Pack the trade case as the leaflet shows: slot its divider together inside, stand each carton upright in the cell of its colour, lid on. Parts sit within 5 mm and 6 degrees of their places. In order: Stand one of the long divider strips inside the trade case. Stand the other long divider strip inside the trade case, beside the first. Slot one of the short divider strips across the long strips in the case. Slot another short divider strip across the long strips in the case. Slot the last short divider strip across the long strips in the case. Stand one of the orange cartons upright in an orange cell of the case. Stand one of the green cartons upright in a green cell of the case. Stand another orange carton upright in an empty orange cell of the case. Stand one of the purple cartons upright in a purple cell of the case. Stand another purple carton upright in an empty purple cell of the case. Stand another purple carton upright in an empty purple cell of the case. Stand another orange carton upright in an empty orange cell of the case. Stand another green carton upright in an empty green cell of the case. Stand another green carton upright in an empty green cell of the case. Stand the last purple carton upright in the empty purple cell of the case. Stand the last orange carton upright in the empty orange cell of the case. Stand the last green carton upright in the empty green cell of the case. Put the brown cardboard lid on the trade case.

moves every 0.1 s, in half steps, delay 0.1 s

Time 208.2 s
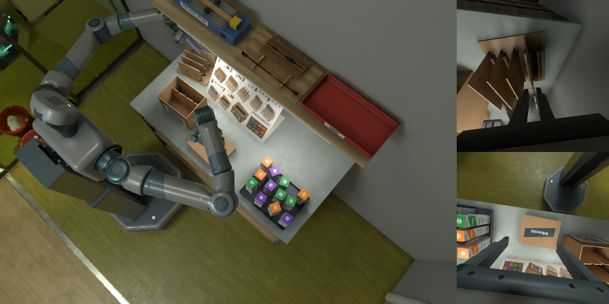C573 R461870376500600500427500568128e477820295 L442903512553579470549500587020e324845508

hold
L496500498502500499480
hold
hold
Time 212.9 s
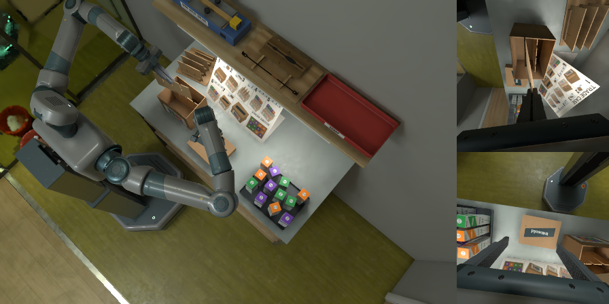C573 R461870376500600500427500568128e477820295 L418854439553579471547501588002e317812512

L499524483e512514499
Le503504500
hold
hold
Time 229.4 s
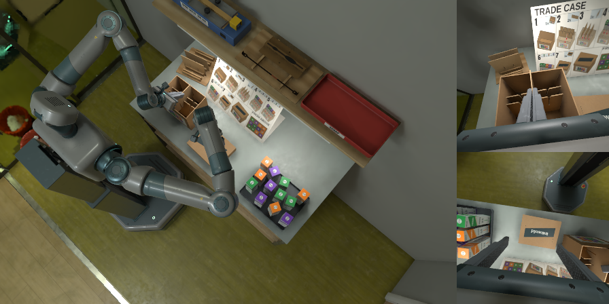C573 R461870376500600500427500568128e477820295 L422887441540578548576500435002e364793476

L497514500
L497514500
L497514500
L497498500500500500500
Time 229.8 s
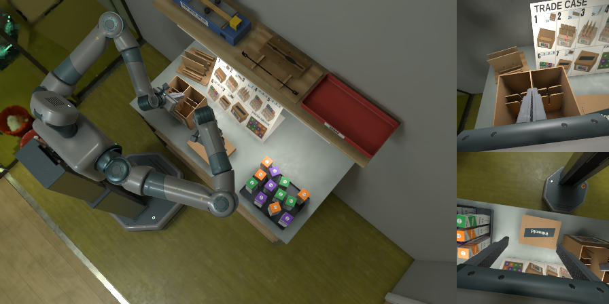C573 R460870376500600500427500568128e477820295 L422889441540578548576500435002e365794476

hold
hold
hold
hold
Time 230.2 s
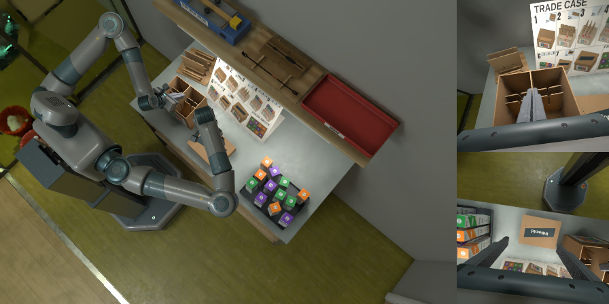C573 R461870376500600500427500568128e477820295 L422889441540578548576500435002e365794476

hold
R496498501500502500495
R495500506498506501500
R493502513495514504485
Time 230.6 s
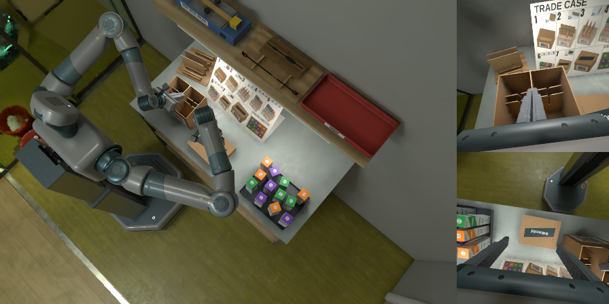C573 R460870376500600500427500568124e477820295 L422889441541578548576500435002e365794476

R488506527493524508500
R484510538491534512487
R481512547490542513500
R479512551489548516484
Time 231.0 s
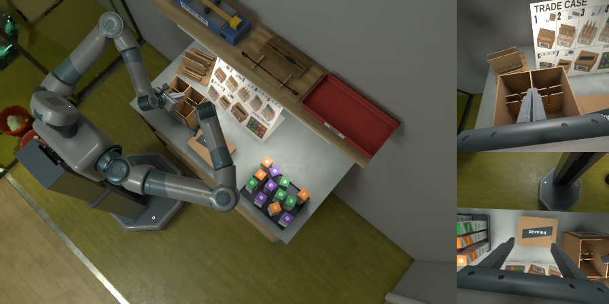C573 R459871380495600496437500577096e479820301 L422889441540578548576500435002e365794476

R475510552491550517500
R475510552492550519460
R472508552495550519460e506506541
R471508550495550519475e504504532
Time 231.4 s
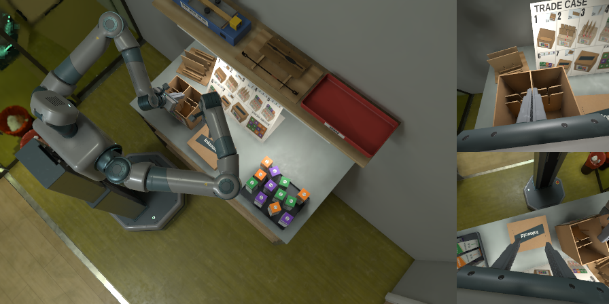C573 R456873390483598493463500593051e481821312 L422889441540578548576500435002e365794476

R470506553497550520500
R469506554497548520500
R468504557500548520500
R468506557503550520500
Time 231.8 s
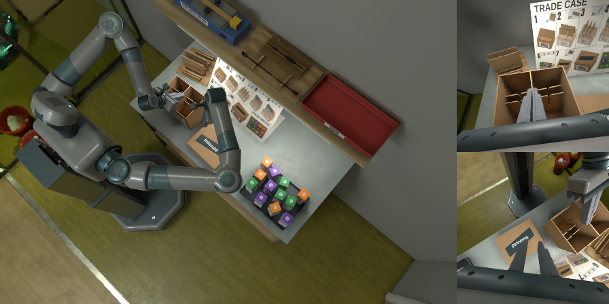C573 R451875399469595498494500600026e482822317 L422889441540578548576500435002e365794476

R471506558505550519500
R471506558505550519500
R470508559507550520500
R471508560507550520500
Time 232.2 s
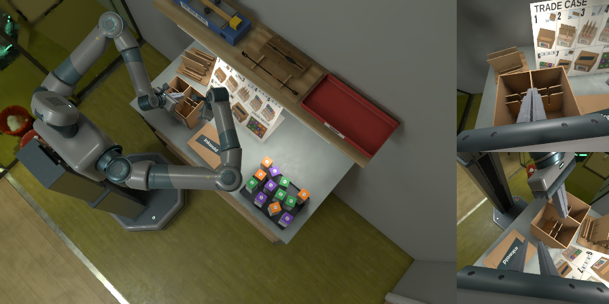C573 R446876410458590510525500597026e482825319 L422889441540578548576500435002e365794476

R471510560509548518500e499516496
R471512558509544515500
R469524549509534511500
R469536539508522507500
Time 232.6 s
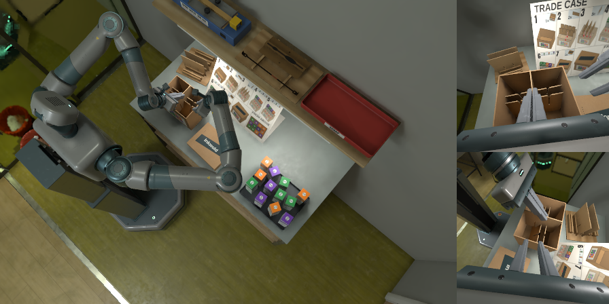C573 R441879421454584528553501585026e482828318 L422889441540578548576500435002e365794476

R469544532505510504500
R468548527
R467550526
R467552523
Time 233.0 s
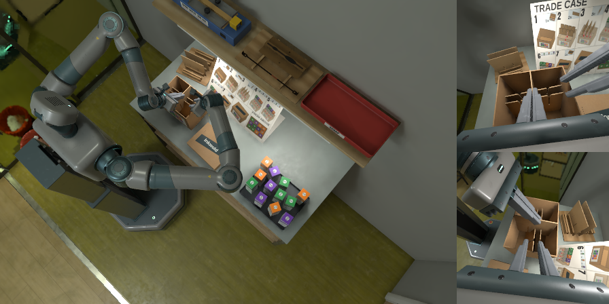C573 R436886427454582535561500579026e482833320 L422889441540578548576500435002e365794476

R470546520
R474538515
R483522511
hold
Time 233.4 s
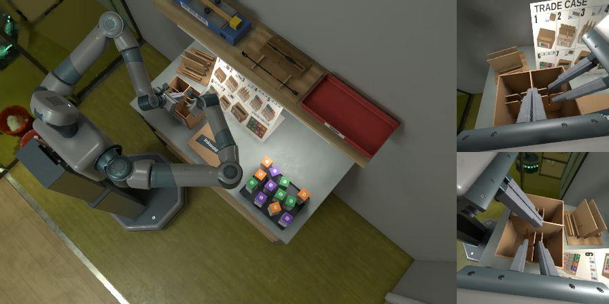C573 R431895431454582535561500580026e482837325 L422889441540578548576500435002e365794476

hold
R497498500
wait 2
R492504503
R486510505
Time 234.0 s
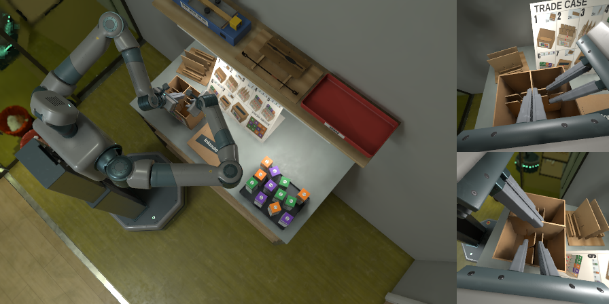C573 R430897432455582535561500579026e482838326 L422889441540578548576500435002e365794476

R483516508e499504516
R483518508
R483520508
R483520508
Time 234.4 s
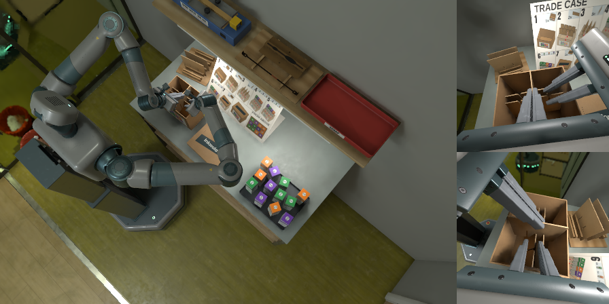C573 R428899433454582535561500580026e482839328 L422889441540578548576500435002e365794476

R483520508 L497494500
R485520509 L496490501
L496486501
R491504502 L497486500
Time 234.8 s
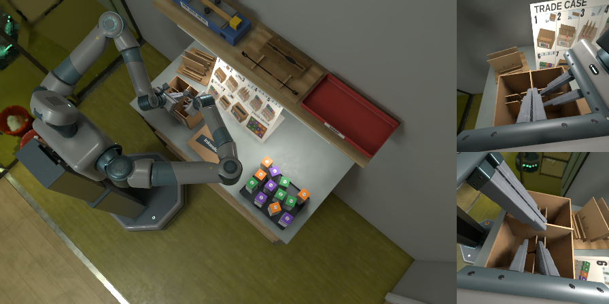C573 R425903435454582535561500579026e481841330 L422888441540578548576500435002e365794476

R493498498500502500500 L497488500
R491498492 L497490500
R490498490500504500500
R487498487500504500495
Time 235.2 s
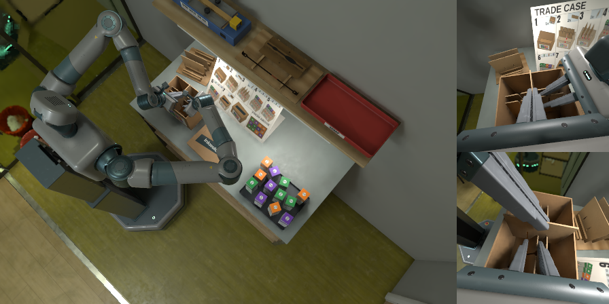C573 R424904434455582535561500579026e481841330 L422886441540578548576500435002e364792476

R485498487500504500500
R485498487500504500493 L497498500
R487498487500504500500
R487498487500502500493 L498498501500500497500
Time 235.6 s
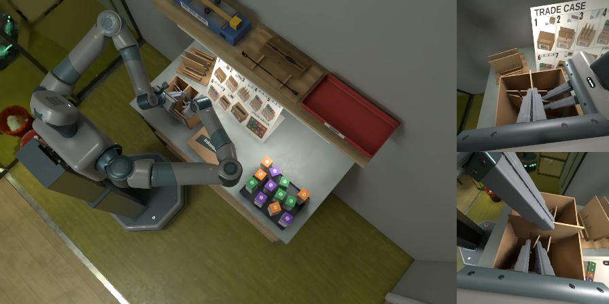C573 R423904432456582536563500577015e481841328 L422886441540578547576500435002e364792476

R487498490500502500485
R491498495
hold
hold
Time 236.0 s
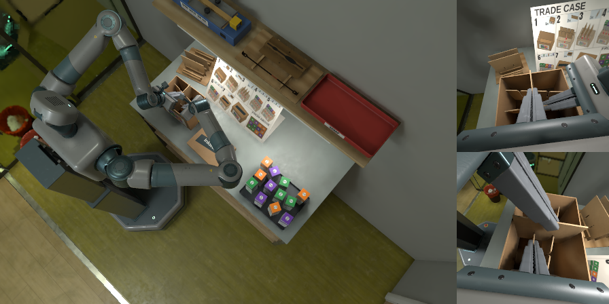C573 R421904431457582538565500576002e481841327 L422886441541578547576500435002e364792477

R497496500
hold
R496494501
hold
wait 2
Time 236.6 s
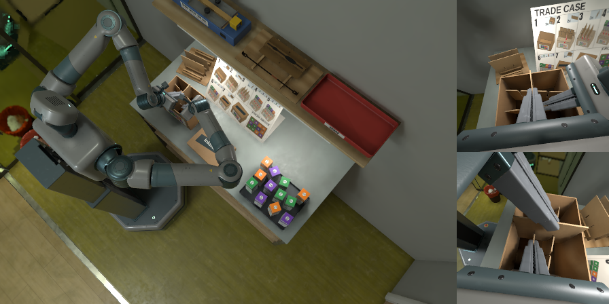C573 R421904431456582537565500576002e481841327 L422886441541578548576500435002e364792476

R497498500
R496500498 L497502500
R496502498 L497506500
R496504498 L497510500
R494504499 L497510500
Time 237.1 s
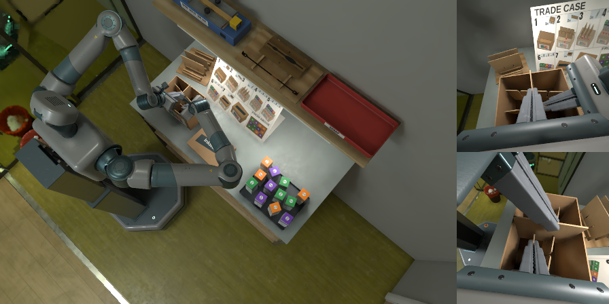C573 R421904430456582537565500576002e481841326 L422887441541578547576500435002e364793476

L497512500
L497512500
R497498500 L497512500
L497512500
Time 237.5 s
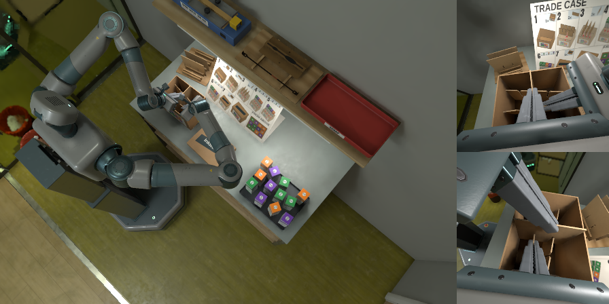C573 R421905430456582537565500576002e481842327 L422889441541578548576500435002e365794476

L497514500
L497516500
L498516501
L497514500
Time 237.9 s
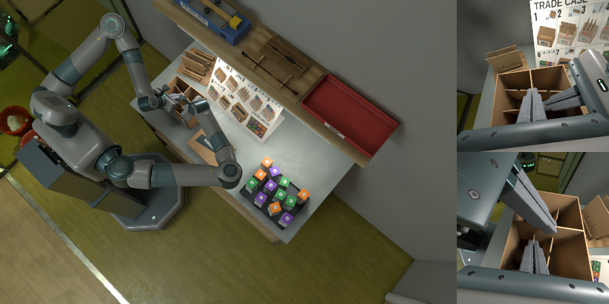C573 R421905430456582537565500576002e481842326 L421891441541578548576500435002e366796476

hold
hold
hold
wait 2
R497498500500500500514
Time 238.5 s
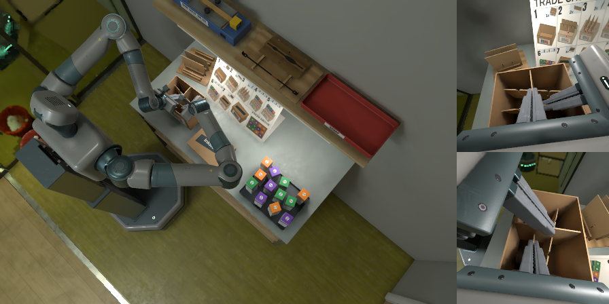C573 R421905430456582537565500576002e481842327 L421893441541578548576500435002e366797476

hold
hold
hold
hold
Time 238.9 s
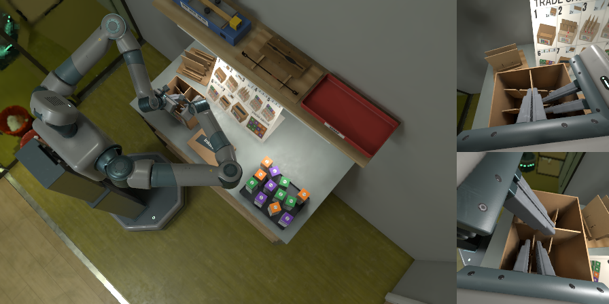C573 R421905430456582537565500576016e481842326 L421893441541578548576500435002e366797476

hold
R500492497
R504482492
R510468487
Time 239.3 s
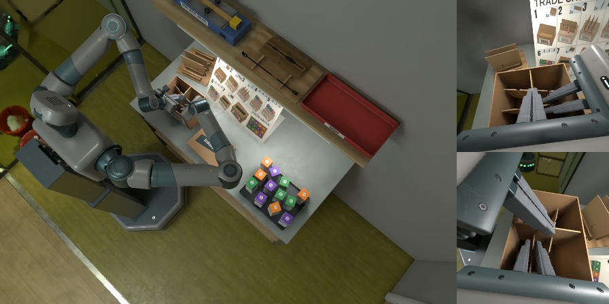C573 R421905430456582537565500576016e481842326 L421893441541578548576500435002e366797476

R515460483
R522458486500500500503
R525460493
R528468506500500500503e501480504
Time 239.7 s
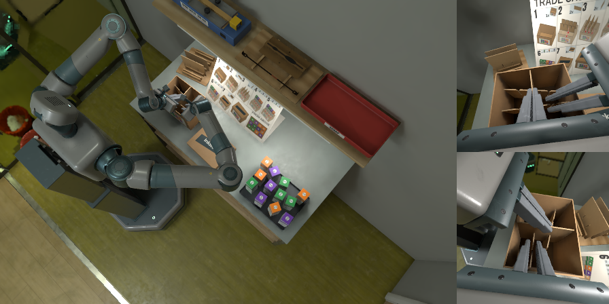C573 R424899428456582537565500576019e482839322 L421893441541578548576500435002e366797476

R531482524
R530496535
R523508540
R510516535
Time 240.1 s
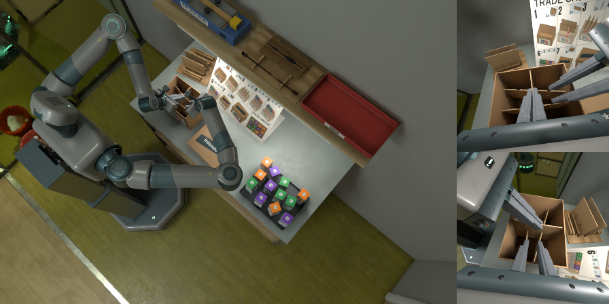C573 R430895431456582537565500576022e482836324 L421893441541578548576500435002e366797476

R495526526
R485530519
R482530516
R483526513
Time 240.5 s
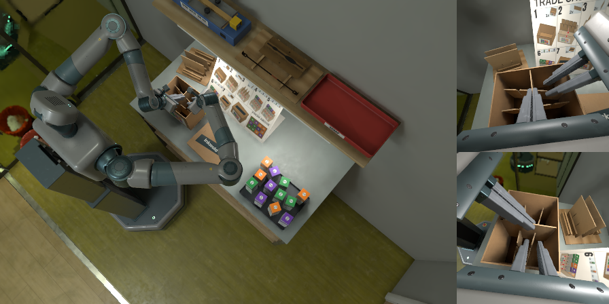C573 R431899436456582537565500576022e482839329 L421893441541578547576500435002e366797476

R483522511
R489516509
hold
R498502504500500500497
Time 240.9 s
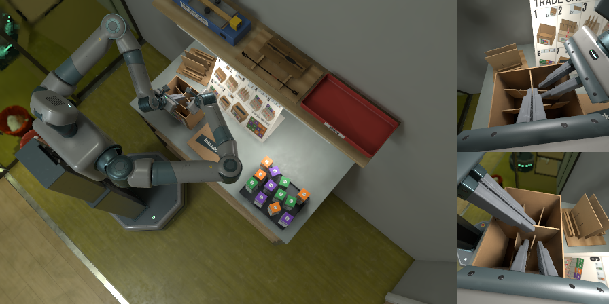C573 R428904439456582537565500576022e481841332 L421893441541578547576500435002e366797476

hold
R500498503500500500494
R500498503
hold
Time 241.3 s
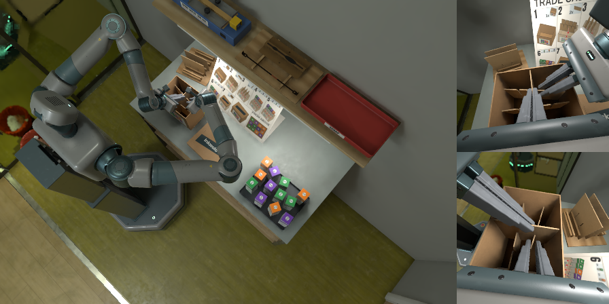C573 R429904439456582537565500576014e481842332 L422893441541578548576500435002e366797476

L497498500
hold
R498498501499500498486
hold
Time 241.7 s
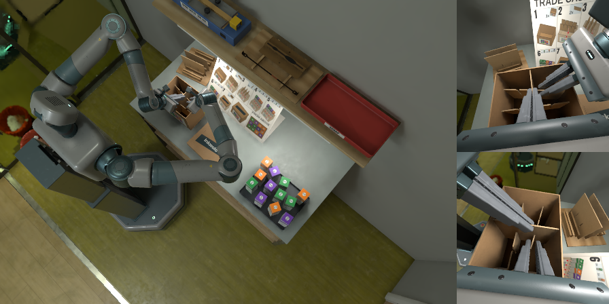C573 R429904439456582537565500576014e481842333 L422893441541578548576500435002e366797476

hold
hold
hold
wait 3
R494498499500500500514
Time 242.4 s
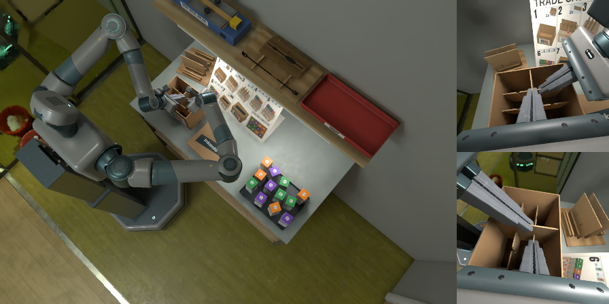C573 R429904440456582537565500576002e481842333 L422893441541578547576500435002e366797476

hold
hold
hold
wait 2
R500492497
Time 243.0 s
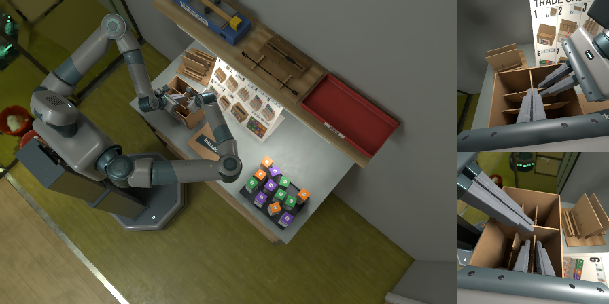C573 R429904439456582537565500576016e481842333 L422893441541578547576500435002e366797476

R507480492
R513468487
R515460483
R520450480
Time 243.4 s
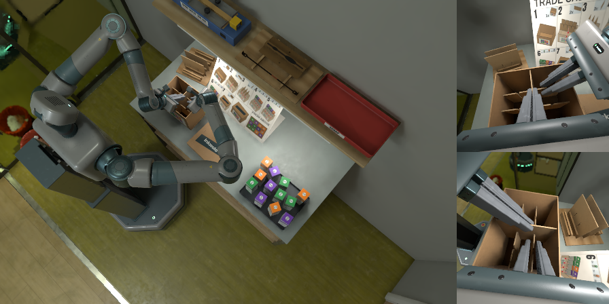C573 R431901438456582537565500576016e481840331 L422893441541578547576500435002e366797476

R526440475e504468472
R532430470e503462468 L497504500
R536422465 L497512500
R539418462 L497524500
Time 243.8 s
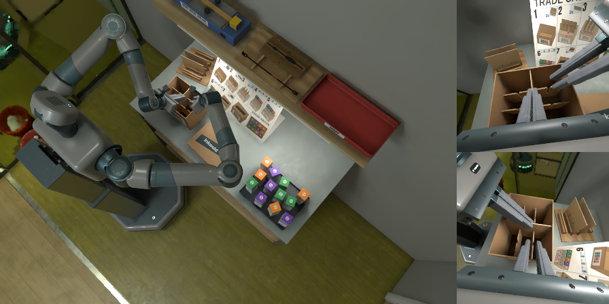C573 R436890433456582537565500576016e482835326 L422893441541578547576500435002e366798476

R542420460 L497536500
R545426450 L497540500
R551434435 L498540501
R553446421 L497532500
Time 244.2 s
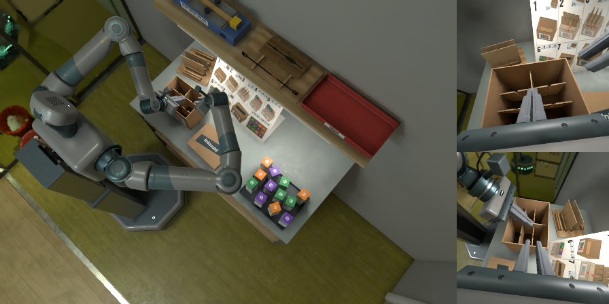C573 R444876425456582537565500576016e482829317 L422899441541578548576500435002e368802476

R553458414 L497526500
R544470423 L497518500
R532480443e489490453 Le501512502
R517490467
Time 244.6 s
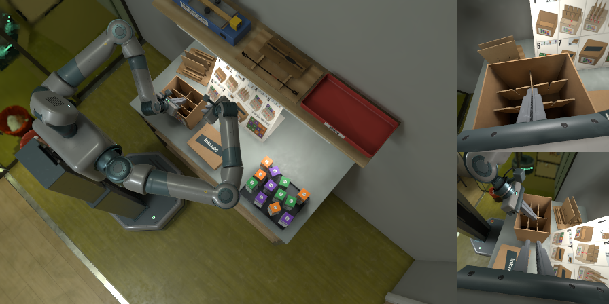C573 R454869411456582538565500576016e479826303 L422903441541578548576500435002e369805476

L496502501498500501500
R499498496 L496502501498500501514
hold
hold
